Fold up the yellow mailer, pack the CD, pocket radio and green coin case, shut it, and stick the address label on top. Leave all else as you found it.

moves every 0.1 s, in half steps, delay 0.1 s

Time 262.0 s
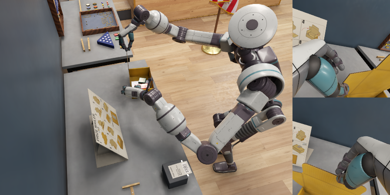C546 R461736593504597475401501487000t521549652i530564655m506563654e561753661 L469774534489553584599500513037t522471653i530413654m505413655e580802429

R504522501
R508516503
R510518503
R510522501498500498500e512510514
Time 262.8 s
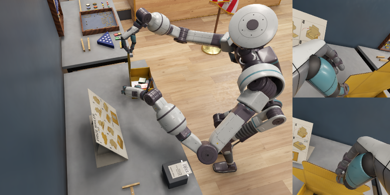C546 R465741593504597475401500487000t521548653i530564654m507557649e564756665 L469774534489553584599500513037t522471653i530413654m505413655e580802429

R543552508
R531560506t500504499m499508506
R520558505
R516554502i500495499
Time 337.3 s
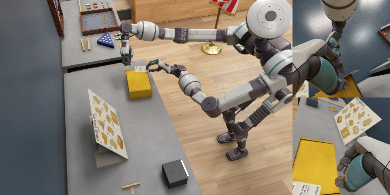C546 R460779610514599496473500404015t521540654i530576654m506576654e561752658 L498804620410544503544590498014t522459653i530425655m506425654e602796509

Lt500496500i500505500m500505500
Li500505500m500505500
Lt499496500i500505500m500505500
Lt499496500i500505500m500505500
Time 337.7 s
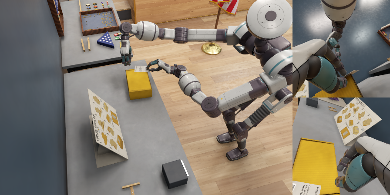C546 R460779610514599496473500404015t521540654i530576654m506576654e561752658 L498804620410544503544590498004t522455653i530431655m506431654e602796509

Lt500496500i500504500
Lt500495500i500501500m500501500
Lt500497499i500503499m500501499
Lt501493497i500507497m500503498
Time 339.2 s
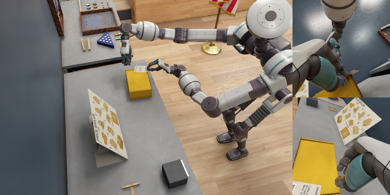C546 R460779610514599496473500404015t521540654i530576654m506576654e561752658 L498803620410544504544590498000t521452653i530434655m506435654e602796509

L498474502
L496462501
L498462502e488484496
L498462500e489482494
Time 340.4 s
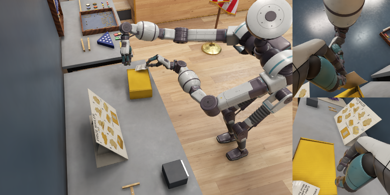C546 R460779610514599496473500404015t521540654i530576654m506576654e561752658 L497793620410544504544590498000t521451652i530435654m506435654e600792508

L486468502501500496500
L484462502501500496500e488476502
L484462500501500496500e486474500
L484460500501500496500e482464498
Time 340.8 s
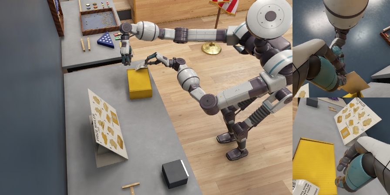C546 R460779610514599496473500404015t521540654i530576654m506576654e561752658 L494787620411546504546589498000t521451652i530435654m506435655e598789509

L488460500499500496500e474450495
L488452500499500496500e473440494
L489454494501498496500e480454495
L488456486501496494500
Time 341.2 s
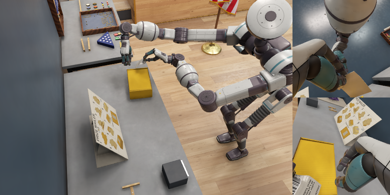C546 R460779610514599496473500404015t521540654i530576654m506576654e561752658 L492778620412548503548588498000t521451652i530435654m506435655e593780508

L488468468501492496500
L487486450500486498500e491470477
L488500436500482500500e490464470
L489502432500482500500m501503498e494474473
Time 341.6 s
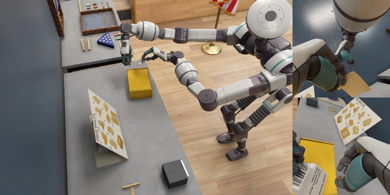C546 R460779610514599496473500404015t521540654i530576654m506576654e561752658 L489773612413550498550587502000t521451652i530435654m506435655e592775506

L491506434500482500500t500493498i499506498m501504498e503500478
L489506434500480500500t500494498m500503498e510522483
L491506448500484500500e510524489
L494504473t500492498e506514497
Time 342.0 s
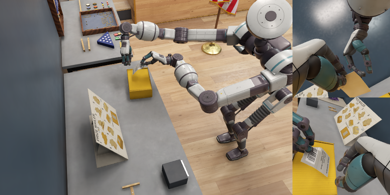C546 R460779610514599496473500404015t521540654i530576654m506576654e561752658 L487774598414550487549587508000t521451653i530436655m506435654e592773501

L497500492t500493498i500505498
L500500500498498500500t500494498
hold
hold
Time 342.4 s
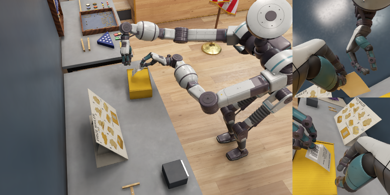C546 R460779610514599496473500404015t521540654i530576654m506576654e561752658 L487775596415550485549587509000t521451653i530436654m505435654e593775500

L492522499
L486544500
L486556500500500498500e507522507
L494548501e505516505
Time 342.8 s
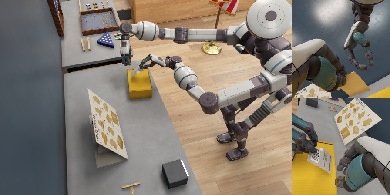C546 R460779610514599496473500404015t521540654i530576654m506576654e561752658 L485780596415550484549587509000t521451653i530436654m505435654e593777501

L506542501501500496500e506516501
R504502497 L514538502503500494500e508518499
R525522477 L516534502503500492500e508516499
R546544458500504500500 L516534502501500490500
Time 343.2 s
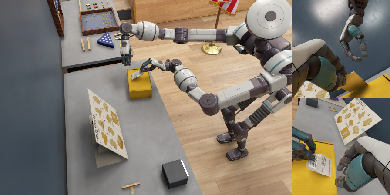C546 R460779610514599496473500404015t521540654i530576654m506576654e561752658 L486788596416553485552585510000t521451653i530436654m505435654e595780502

R556562445500504500500 L514534502501500490500
R548566446500504500500e530564530 L514532502501500490500
R531566452498502500500e520548515 L514530502501500490500
R515562464 L512528502501500490500
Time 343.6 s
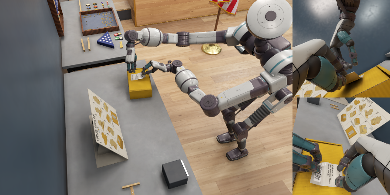C546 R470791599513599497471501404015t521540654i530576654m506576654e567765664 L490795597420558485557581510000t521451653i530436654m505435654e596784502

R505552480 L508520501
R501540492 L502508500501500496500
R500522500
hold
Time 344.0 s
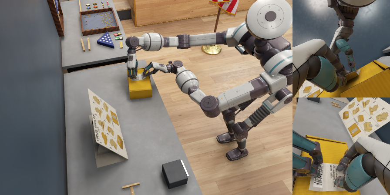C546 R471799595513599496471500404014t521540654i530576654m506575653e569770664 L491798597422562486561579511000t521452653i530436654m505435654e597786501

R500494502m500501502
R504480503 Lt501491498i499506498m501504498
R526476505m500502502 Lt501490497i499507497m501505498
R546486506m500501500
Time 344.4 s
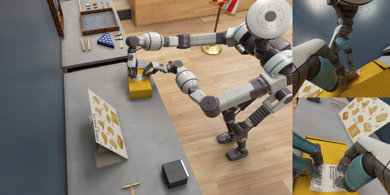C546 R471797596513599496471500404015t521540654i530576654m506576655e569770665 L491799597423562486561579511000t521452653i530436654m506434654e597786501

R539508507m500500499
R518520502
R500528500
R498528498
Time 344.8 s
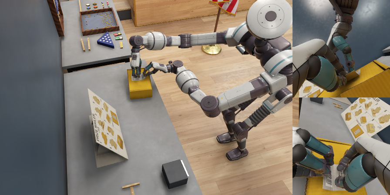C546 R478799597513599496471500404015t521540654i530576654m506576654e573773671 L491798597423562486561579511000t521452653i529436654m506435654e597786501

R498518500
R500518502m500501502
hold
hold
L498498500t500495499i500503499m500502499
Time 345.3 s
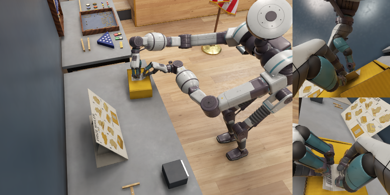C546 R477800596512599495471499404014t521540654i530576654m506574653e573774670 L491798597423562486561579511000t521452653i529436654m506435654e597786502

R500520502t500500499m499502502 L496494499t499500500i500501500m500501500
R500522502 L494492499t500501500i500499500m500499500
R500524502m499503503 L494492499e496490499
Lt500500499i500498500m500498500e496490497
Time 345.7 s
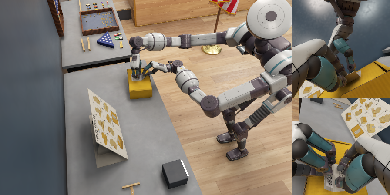C546 R478800596512599495471499404015t521539653i530576654m506574653e573774670 L491797597423562486561579511000t522454653i529435654m506434654e597785502

Rt500502500m500503502 Lt499500499i500498500m500498500
Rt501506499i500497499m500501501 Lt499503499i500494500m500495500
Rt501510498i500495499m500500501 Lt499506499i500492500m500492500
Lt499506499i500493500
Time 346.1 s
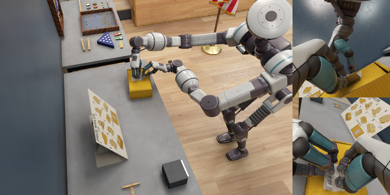C546 R478800596512599495471499404012t522542653i530574654m506574653e573774670 L490797597423562486561579511007t521458653i529431654m506430654e596784501

Rm500499501
Rt500501500 Lt499502500
Rt499492502i500505501m500504502 Lt499500500
Rm500504503 Li500499501
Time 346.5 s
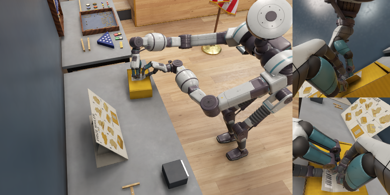C546 R477800596512599495471498404003t522548651i530571653m506572652e573774670 L490797597423562486561579511018t521464653i529426654m506425655e596784501

Rt499491502i500504501m500504503 L500502500t500498501
Rt499491503m500504504 L504502501
Rt499490502m500505504 L506502503t500497500
Rt499490502m500506504 L508502503
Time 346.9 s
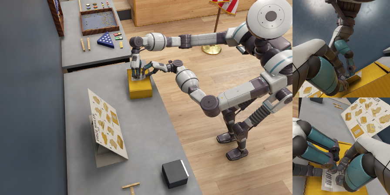C546 R477800596512599495471499404009t522545652i530576654m506573652e573774670 L491797597423562486561579511018t522463654i529425655m506425655e596784501

Rt499490502m499507505 L510500503t499497499
L512498504
Rt499491502m499508505 L510498503
Rt500494501 L506504501t500499500
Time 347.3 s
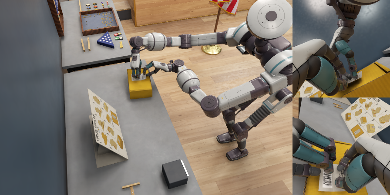C546 R478800596511599495471499404016t521538654i530576654m506574654e573774670 L493796597422561486560579511015t521460653i529425655m506425655e597785501

Rm500508504 L502506500
Rt500496501m500508505
Rt500497501m500509505
hold
Rt501499501m499510505
hold
Rt501499500m499510505
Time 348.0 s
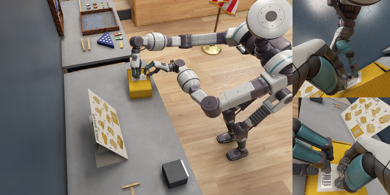C546 R478799596511599495471499404017t521538654i530576654m506574654e573774670 L494796597422562486561579511014t521460653i529425655m506425655e597785501

Rt501499500m499510505
Rt501500499m499511504 L492506501
hold
Rt501501499m500511505 L494506501
Rm500511505
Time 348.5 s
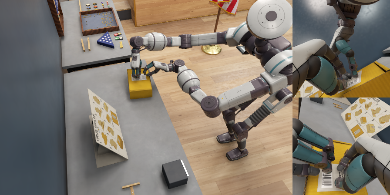C546 R478800596511599495471498404017t522538653i530576654m506575654e573774671 L494797598422562486561579511014t521460653i529425655m506425655e597785501

Rt500502500
hold
Rm499512506 L510502501t500503500i500496499m500496500
L530496502t500507500i500493499m500493500e503502490
L557488500500500498500t500510500i500490500m500490500e507504479
L576482490501500496500t500511500i500489500m500489500e510504467
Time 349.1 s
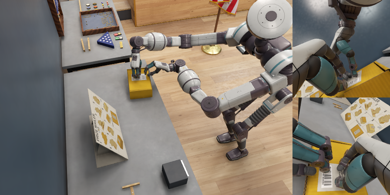C546 R478800597511599495471498404015t522540653i530576654m506575654e573774671 L497796598423562486561579511021t521463653i529421654m506421654e598786500

R498522500m499512506 L583478471501500492500t500511500i500489500m500489500e515506452
R498516500 L576472448501500490500t501511500i500489500m500489500e517502436
R498512500m499512506 L561468425502498486500t501511500i500490500m500490500e519494422
R498508498 L548466410502498486500t500507500e524488412
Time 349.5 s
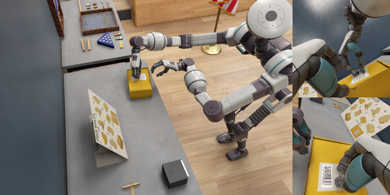C546 R478799597511599495471498404015t522540653i530576654m506576655e573774671 L513791593425565487564576511049t521476653i529407654m506407655e600787491

R498504498 L540464400502498486500e528484409
R498502498 L538466400502500484500e531482407
R500496498 L536464400502500484500e534478410
R500488498m500506501 L538464400502500486500e538476410
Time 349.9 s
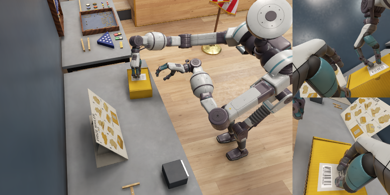C546 R477798597512599495471499404017t522540653i530576654m505580658e573773671 L522785574431571488570570512062t521483653i529401654m506401655e606784473

R500480498m500503500 L529472423501498490500e529480433
R500476500m501493497 L516486460501498494500
R500480500m501491496 L503496492
Rm500492497
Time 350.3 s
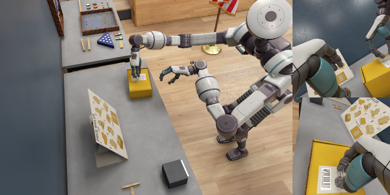C546 R478795596513599496471500404019t522540653i530576654m505584658e572772670 L528780559436576489575565514062t521483653i529401654m506401655e611781459

Rm500496498
hold
hold
R500500500
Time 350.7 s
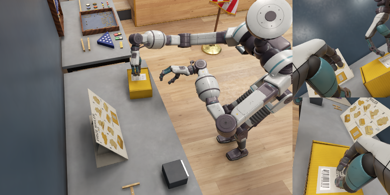C546 R478794597513599496471500404015t522540653i530576654m506576655e572771670 L528780559437576488575564514062t521483653i529401654m506401655e611781459

hold
L502500500
L502498500
L502498500
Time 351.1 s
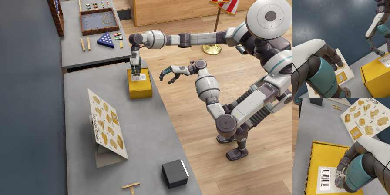C546 R478794597513599496471500404015t522540653i530576654m506576654e572771670 L528780559437576488575564514062t521483653i529401654m506401655e611781459

hold
hold
hold
R492504499t500496500i500504500m500504500
R486506498t500494500i500506500m500506500
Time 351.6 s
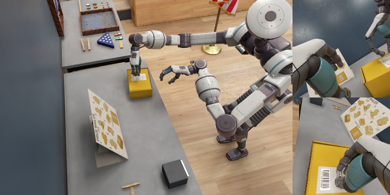C546 R478794597513599496471500404015t522540653i530576654m506576654e572771670 L528779559437576488575564514062t521483653i529401654m506401655e611781460

R482508498
R482508498
R482506498
R484506498
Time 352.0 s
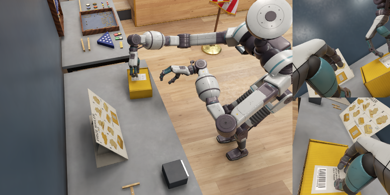C546 R474795596514599496471500404027t522534653i530582654m506582654e570771667 L528779559437576488575564514062t521483653i529401654m506401655e611781460

R490514499
R496522499
R500528500
R500524500
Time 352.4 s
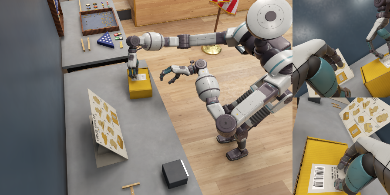C546 R472798596513599496471500404027t522534653i530582654m506582654e569771665 L528779559437576488575564514062t521483653i529401654m506401655e611781460

R500516500e503500504
R500512502
R499496504m500502502
R502482502m500502502
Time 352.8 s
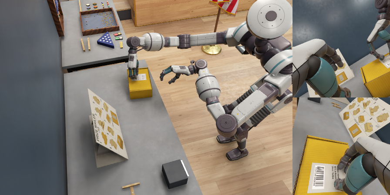C546 R472799595512599495471499404026t522534653i530582654m506580653e570771666 L529779559437576488575565514062t521483653i529401654m506401655e611780460

R514478504
R530484504
R540494505m500500499
R538500505
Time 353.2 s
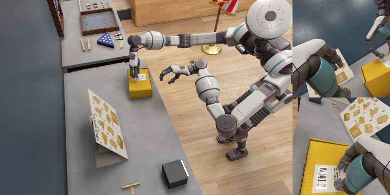C546 R476796596513599496471500404027t522534653i530582654m506582655e571771668 L528779559437576488575564514062t521483653i529401654m506401655e611780460

R522508505
R508518501
R500526500
R500524500
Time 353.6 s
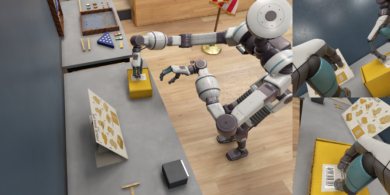C546 R480798597513599496471500404027t522534653i530582654m506582654e574773672 L528779559437576488575564514062t521483653i529401654m506401655e611780460

R500516500
R500508502m500500501
R500494502
R502480502m500501502
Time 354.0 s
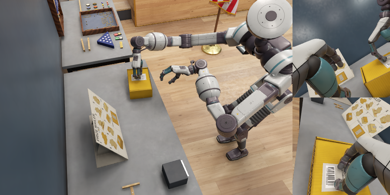C546 R480800597513599495471499404027t522534653i530582654m506582654e574775672 L529779559437576488575564514062t521483653i529401654m506401655e611780460

R516478502
R530484504
R538494505m500499499
R534498505
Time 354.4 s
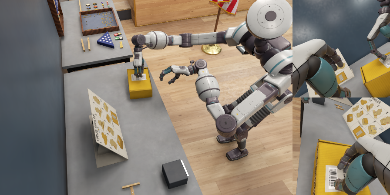C546 R484796597513599496471500404028t522534653i530582654m506583655e575774675 L528779559437576488575564514062t521483653i529401654m506401655e611780460

R522510503
R508518503e508504513
R502526500
R500522500
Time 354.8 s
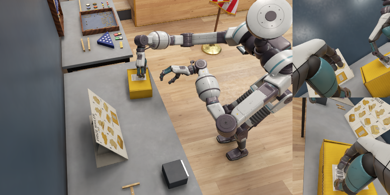C546 R487799598513599496471500404027t522534653i530582654m506581654e578776679 L528779559437577488575564514062t521483653i529401654m506401655e611781460

R500516498
R500508500m500501501
R500498500
R500488502m500502502
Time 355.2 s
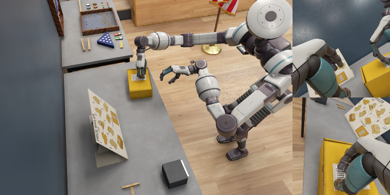C546 R487800598513599495471499404027t522534653i530582654m506581653e579776679 L529779559437576488575564514062t521483653i529401654m506401655e611781460

R500478500
R500470500
R500468498
R500470500
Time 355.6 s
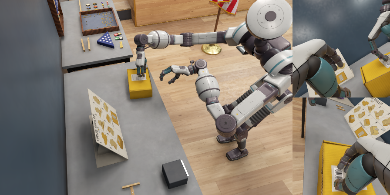C546 R487796598513599496471500404028t522534653i530582654m506583655e578775679 L528779559437576488575564514062t521483653i529401654m506401655e611781460

R500480500m500499499
hold
hold
hold
R504470513502504500500t500496500i500504500m500504500
